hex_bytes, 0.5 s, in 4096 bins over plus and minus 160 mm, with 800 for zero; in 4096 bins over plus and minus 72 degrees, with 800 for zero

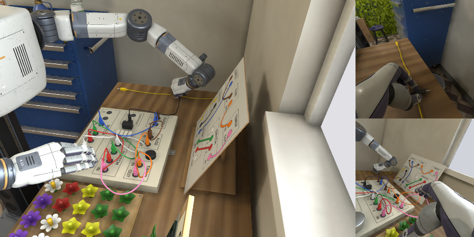R -250 474 449, 23 82 52, 83 -44 34, 96, tips 15 -12 123, 21 106 124, 4 106 125, -13 107 122, -28 104 102. L 33 638 1063, 12 86 50, 97 0 -23, 0, tips 15 -34 125, 16 -55 126, 6 -43 68, -10 -40 61, -20 -39 55. Base. Camera 661, 1 60 80, 100 -2 0

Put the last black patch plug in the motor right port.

8008008008008008000008008008008008008008008008008008008008008008008586963197CB5657C4FFF8057FD7F48008008008017FE7C38017F57E87F27F27DD800800800
